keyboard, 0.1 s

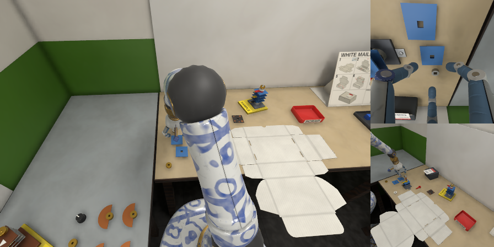R -42 630 540, -2 96 27, -89 -14 43, 65, tips 0 -41 147, 35 20 147, -35 20 147. Base. Head -15 47. Camera 690, 0 73 68, 100 0 0

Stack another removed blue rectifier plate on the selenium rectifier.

> f4
